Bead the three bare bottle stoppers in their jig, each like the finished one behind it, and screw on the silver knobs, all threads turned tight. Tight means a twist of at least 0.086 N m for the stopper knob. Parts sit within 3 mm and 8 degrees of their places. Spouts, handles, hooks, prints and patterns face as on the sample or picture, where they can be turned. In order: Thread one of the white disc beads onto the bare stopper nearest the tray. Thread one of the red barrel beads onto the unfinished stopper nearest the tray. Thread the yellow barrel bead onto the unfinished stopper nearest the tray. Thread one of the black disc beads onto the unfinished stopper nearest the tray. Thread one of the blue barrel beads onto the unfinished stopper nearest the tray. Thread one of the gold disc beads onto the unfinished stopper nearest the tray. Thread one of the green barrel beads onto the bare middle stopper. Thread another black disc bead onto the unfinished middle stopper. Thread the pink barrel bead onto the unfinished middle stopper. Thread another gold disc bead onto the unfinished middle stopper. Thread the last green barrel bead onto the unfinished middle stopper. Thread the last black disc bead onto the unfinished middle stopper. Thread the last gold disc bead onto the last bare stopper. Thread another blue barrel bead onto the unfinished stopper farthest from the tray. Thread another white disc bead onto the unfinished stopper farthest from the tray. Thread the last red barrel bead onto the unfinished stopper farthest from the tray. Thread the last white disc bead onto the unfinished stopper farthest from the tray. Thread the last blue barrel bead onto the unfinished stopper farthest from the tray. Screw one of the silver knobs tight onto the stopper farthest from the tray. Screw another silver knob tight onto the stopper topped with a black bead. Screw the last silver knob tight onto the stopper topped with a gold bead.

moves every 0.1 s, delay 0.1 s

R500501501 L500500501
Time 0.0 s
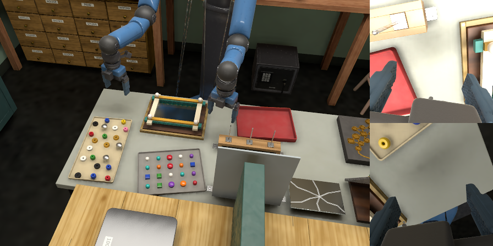C547 R427742525500600500413500550094e456694599 L540742483500600500414500550094e560705558

R499498501 L499498501
R499491501e500490499 L499490501e500490499
R499482502e500481499 L499481502e500481498
R500476503e500477498 L500475503e500477498
R500475504e500478498 L500475503e500478498
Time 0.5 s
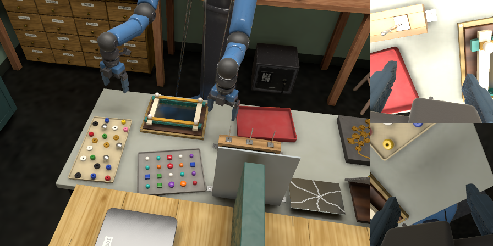C547 R426736524500600500413500550094e456690599 L539736482500600500414500550094e560701557

R500478502e500478498 L500478502e500479498
R500485500e500479499 L500485500e500480499
R500493499e501484499 L500493500e501484500
hold
hold
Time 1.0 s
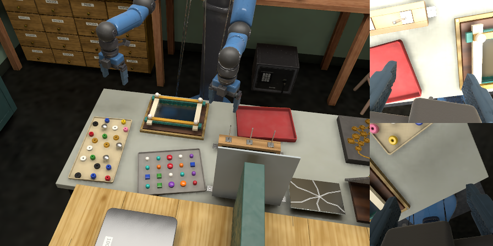C547 R427727525500600500413500550094e456679599 L540727483500600500413500550094e560691558

hold
L499499501
hold
L503496499498498501500
L509490496495496502500
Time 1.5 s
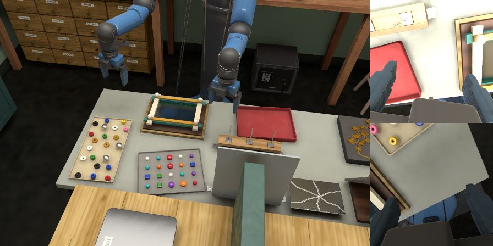C547 R427727525500600500413500550094e456679599 L540727483500600500413500550094e560691558

L515484491493493503500
L520480487491490504500
L523477485490489504500
L524476485490489504500
L523476485489489504500
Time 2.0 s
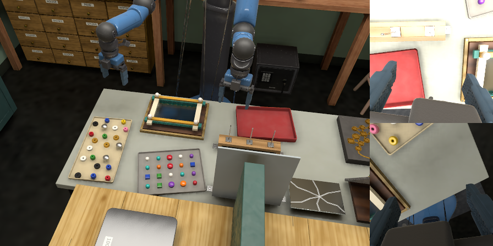C547 R427727525500600500413500550094e456679599 L550717476494599484406500535094e564691558

L523477485489489503500
L520480487491490502500
L516483490493492501500
L509490495495496500500
hold
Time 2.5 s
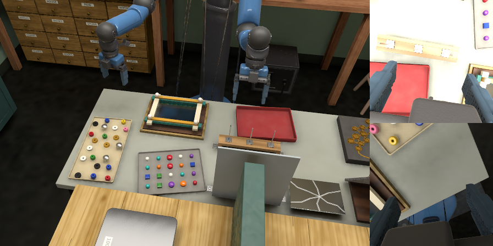C547 R427727525500600500413500550094e456679599 L561706468494594467402500518094e569691557

L500500502
L499500502500500500500
hold
R500504502e500503499 L499503501e500502498
R500511502e500510499 L500510501e500509498
R499518501e500517499 L500517501e501516498
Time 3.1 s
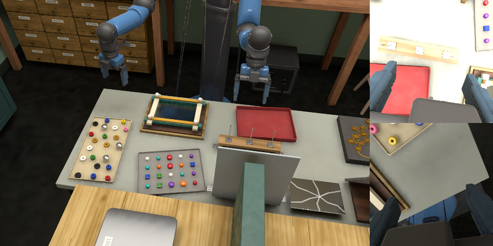C547 R427728525500600500413500550094e456680599 L561707468494594466402500518094e569692557

R499519501e500519499 L500519501e500519498
R499515501e500515499 L499515501e500515498
R500508501 L499507502
hold
R500500502
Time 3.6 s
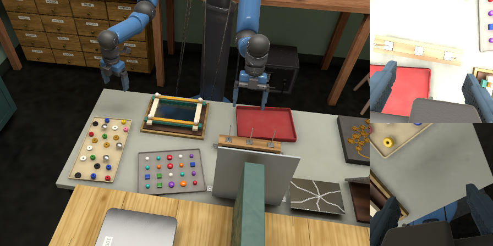C547 R427735525500600500413500550094e456688599 L561714468494594466402500518094e569700557

hold
hold
hold
B502499503
B505498508
B509497513
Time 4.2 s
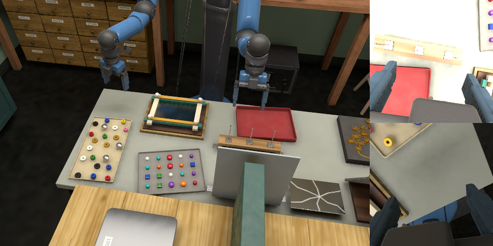C547 R427735525500600500413500550094e456687599 L561714468494594466402500518094e569699557

B512496519
B516495525
B519495530
L498499502 B521494535
B523493540
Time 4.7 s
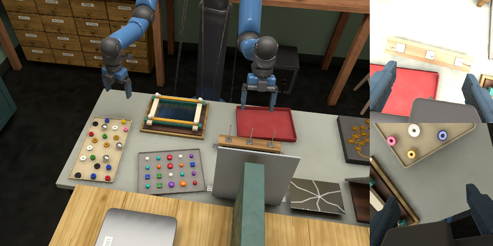C547 R431736510500600500410500543094e454688588 L570714464497594466400500510094e570700555

B528492541
B531491543
B533491546
B534491549
B535491550
